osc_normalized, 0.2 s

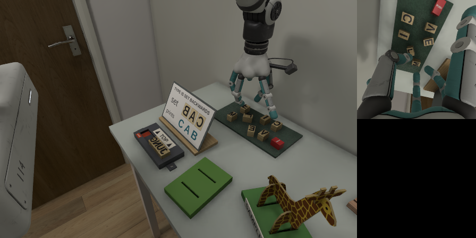R 691 154 108, -1 0 -100, -91 42 0, 40, tips 0 -28 147, 111 -36 131, 16 22 146, -16 23 146, -109 -35 132. Base. Camera 267 -270 482, 31 73 -61, 89 -45 -7

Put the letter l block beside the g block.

[0.073, -0.011, -0.192, -0.001, -0.004, 0.117, 0.50, 0.000, 0.000, 0.000, 0.000, 0.000, 0.000, 0.000, 0.000, 0.000, 0.000, 0.000, 0.000, 0.000, 0.000, 0.000, 0.000, 0.000, 0.000]
